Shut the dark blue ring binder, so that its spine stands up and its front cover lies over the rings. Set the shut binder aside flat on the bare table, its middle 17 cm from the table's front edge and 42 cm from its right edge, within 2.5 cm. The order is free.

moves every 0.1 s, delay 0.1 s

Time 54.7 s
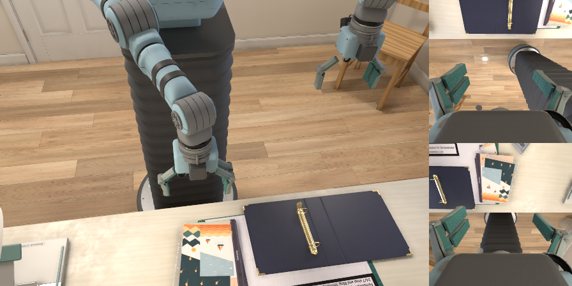C549 R497660353500600500401500486120e466588402 L586631409500600500401500486120e589540459

hold
R500501500 L500501500
R500505500e500506500 L500505500e500505500
R500511500e500510500 L499511500e500511501
R500517500e500516500 L499516500e500518501
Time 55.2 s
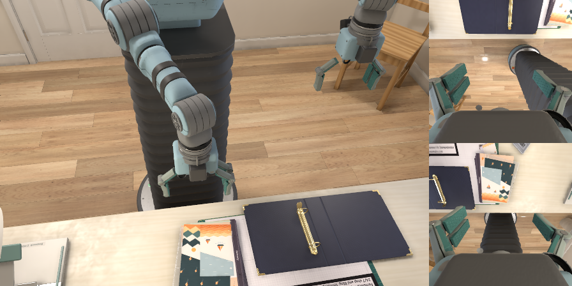C549 R497662353500600500401500486120e466589402 L586633409500600500401500486120e589540459

R500520500e500520500 L500520500e500521501
R500524500e500527500 L500524500e501523499
R500525500e500529501 L500525500e501523498
R500522499e500524500 L500522500e500521500
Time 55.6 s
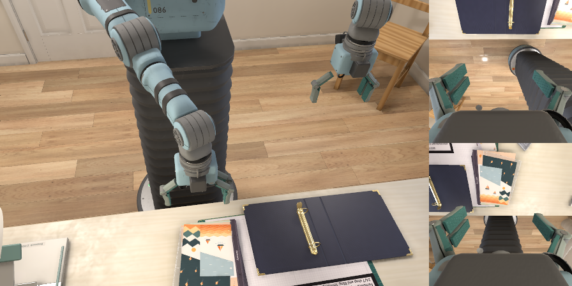C549 R497672353500600500401500486120e466599402 L586643409500600500401500486120e589549458

R500522500e500523500 L500522500e500522500
R500521500e500522500 L499521501e500521501
R500521500e500522500 L499520501e500521501
R500521500e500521500 L500520500e500521500
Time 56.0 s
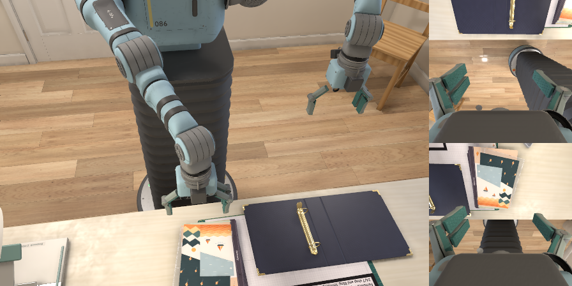C549 R497682353500600500401500486120e466610402 L586653409500600500401500486120e589559458

R500521500e500521500 L500521500e500521500
R500520500e500520500 L500521500e500520500
R500519500e500518500 L500519500e500520500
R500520500e500520500 L500520500e500520500
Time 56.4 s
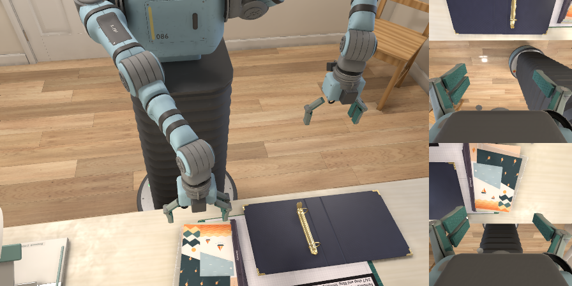C549 R497692353500600500401500486120e466619402 L586663409500600500401500486120e589569458

R500519500e500520500 L499519500e500520500
R499520500e500520500 L499520500e500520501
R499521500e500521500 L500521500e500521501
R500521500e500521500 L500520500e500521500
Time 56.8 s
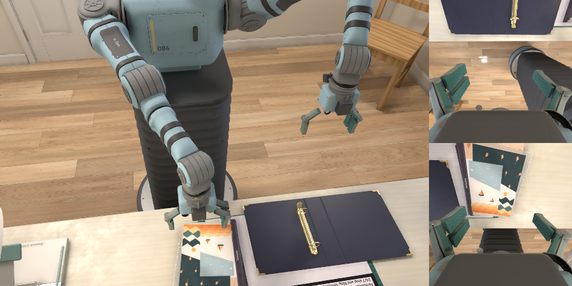C549 R497701353500600500401500486120e466628402 L586672409500600500401500486120e589578458

R500520500e500519500 L500520501e500521501
R500516500e500514499 L500517501e500519502
R500511500e500509499 L500511500e499515502
R500506500 L499505500e499508501
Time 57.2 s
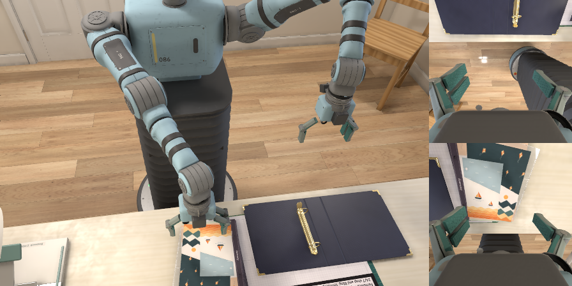C549 R497709353500600500401500486120e466636402 L586680409500600500401500486120e589587459

hold
hold
hold
hold
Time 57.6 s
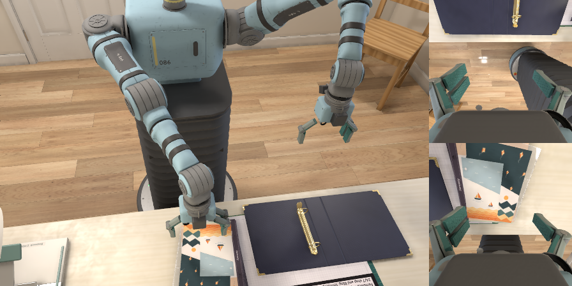C549 R497709353500600500401500486120e466638402 L586680409500600500401500486120e589589459

L501507499493501502494
L500514497486503505488
L500516496484504506500
L500516495484504505492
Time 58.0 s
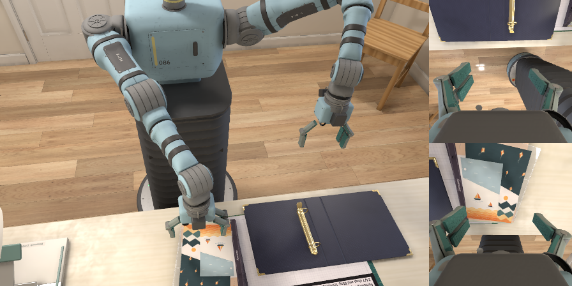C549 R497710353500600500401500486120e466638402 L586684408495599486401493490108e595595466

L499518492485503504500
L498519491486503503486
L496520488489503500500e505615521
L493522483492502499500
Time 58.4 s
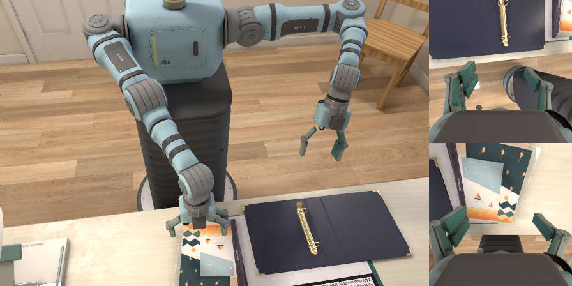C549 R497710353500600500401500486120e466638402 L585692405487593465401485498089e606625482

L493521482495502498500
L492523481497502496489
L491527475499502494500
L489532469502502493485
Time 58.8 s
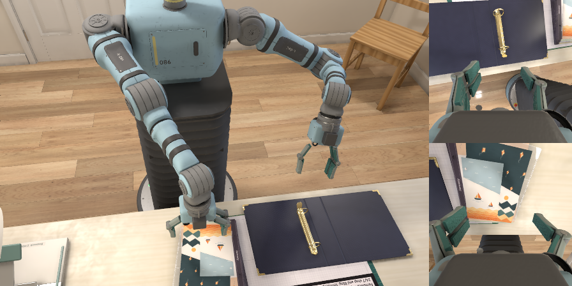C549 R497710353500600500401500486120e466638402 L582702396489590459401489503077e599664478

L487535465505502491500
L486531468507502491500
L490517482
L497505496501500497500
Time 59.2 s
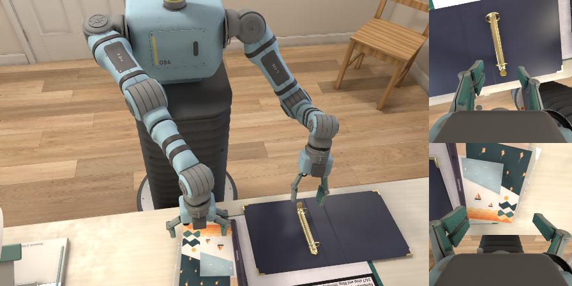C549 R497710352500600500401500486120e466638402 L576715382496594466400498506065e576688457

R500499502
hold
hold
L500510496500500500497
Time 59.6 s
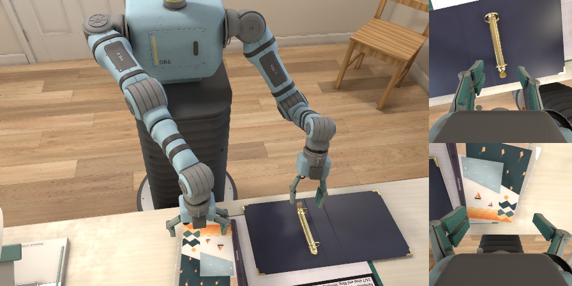C549 R498709353500600500401500486120e466638402 L577716382498594466400500506066e573689455

L500520493
L500524493500500500494
L500522493
L500513496500500499500
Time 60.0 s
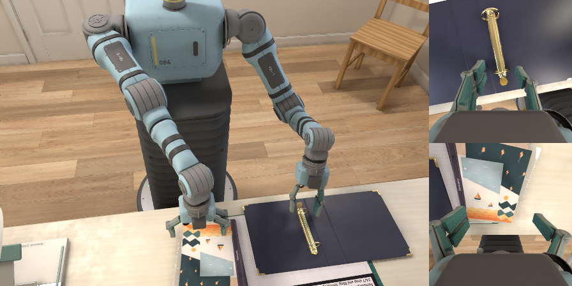C549 R497710353500600500401500486120e466638402 L577724379497594466400499506059e570690454

L500504499
hold
L499500500500500500468
hold
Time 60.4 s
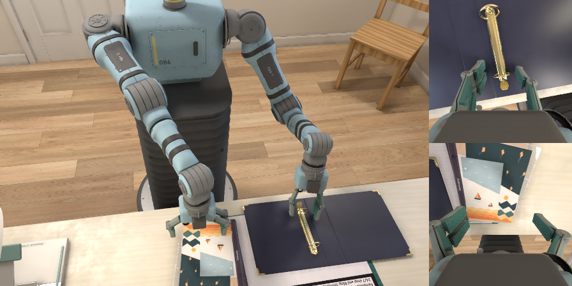C549 R497710353500600500401500486120e466638402 L577726378498594466400500506057e569691454

hold
hold
L500500502
L498499510
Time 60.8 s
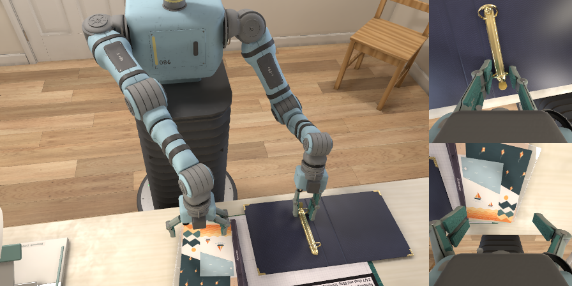C549 R497710353500600500401500486120e466638402 L577726378498594466400500506034e569691454

L497499519500500500493
L496500526500500500504
L494500530
L495500527
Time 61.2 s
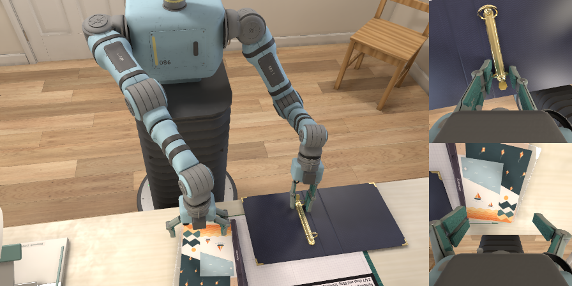C549 R497710353500600500401500486120e466638402 L575726387498594466400500506034e571693461

L496500522
L497500512
hold
hold
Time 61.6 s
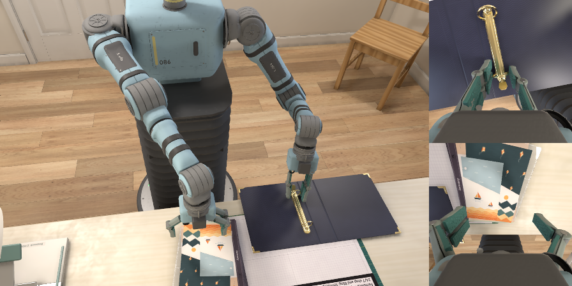C549 R497710353500600500401500486120e466638402 L573726395498594466400500506034e575692471

hold
L500500500500500500522
hold
hold
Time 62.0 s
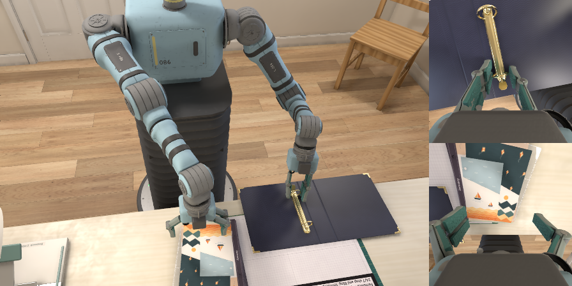C549 R497710353500600500401500486120e466638402 L574726394498594466400500506037e575692470

hold
hold
L500499501
R501500503503500497492 L500492504
R504500508508501491500e493515496 L501478508
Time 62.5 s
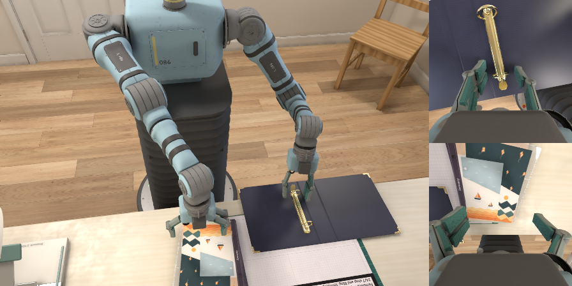C549 R497710353500600500401500486120e466638402 L574726395498594466400500506056e575692471

R506500512512502487486e489536499 L502474508495498504500e529478516
R505500516512502486500 L504481504488494511500
R506501520512502484489 L505489501483492517500
R506499521511503483500 L507491499480490521500
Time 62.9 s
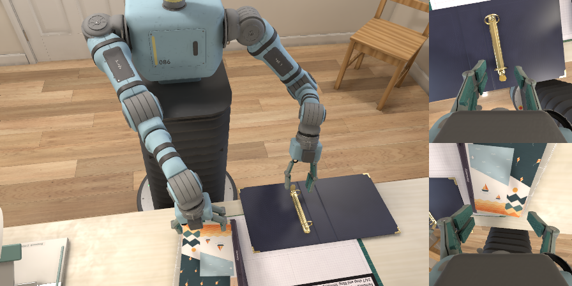C549 R500710357517598514402518490103e463651402 L575717397494591458400494502056e587683478

R505501521510503484489 L507495500479489522500
R504501522509503483500 L507497502479489522500
R504502523507503482488 L509498505479488521500
R503503524506503482500 L511498508480485520500
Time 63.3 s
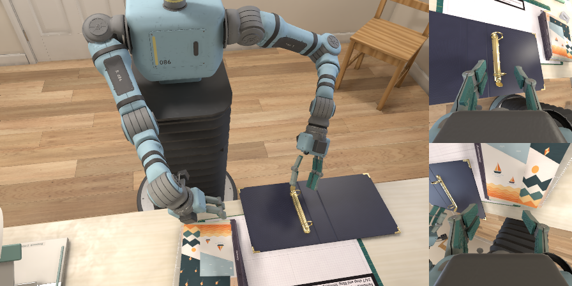C549 R503709366542587526410543498086e458668407 L578715397477569431408462493056e601657493

R503504526506503481487 L511499513480483519497
R503506527505503482500 L511499518481481517500
R502509528504503481487 L513499521483478516496
R501511527503504481500 L514500522484477515500
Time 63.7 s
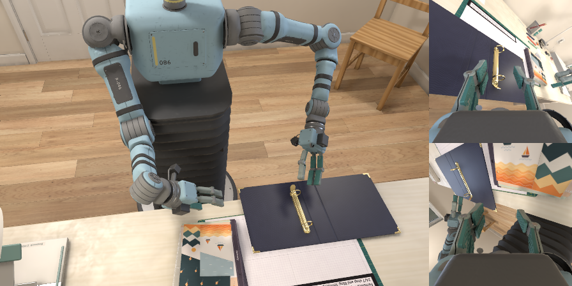C549 R504711377565571528425566506065e452684418 L582715403481538410425435488053e600655501

R501512527502504481487 L514502522485475514496
R501514527500504481500 L513503522485474513500
R501516527499505481487 L513505522486475513496
R502516526499505481500 L513508520487475513500
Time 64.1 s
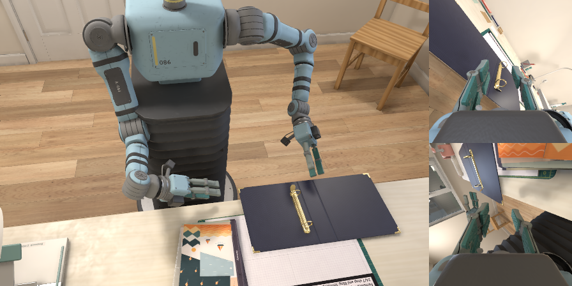C549 R505716389584549524447584511045e446697434 L589715412512515402448417481046e585669516

R503517525498505482490 L514513518488474513496
R503519522498504482500 L514517515488474513500
R503519518496502483500 L515520511488474514496
R504519514495501484500 L515523507488474514500
